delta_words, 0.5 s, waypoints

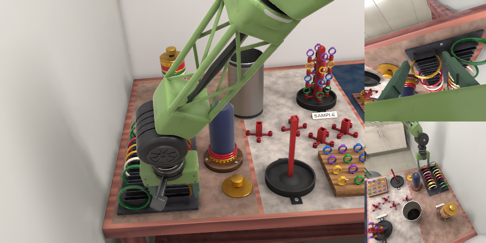R -75 623 630, 0 94 34, -100 0 1, 79. Base. Camera 1515, -6 57 82, 100 10 0

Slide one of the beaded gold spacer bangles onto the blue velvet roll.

R up 7 close 15 B500500500
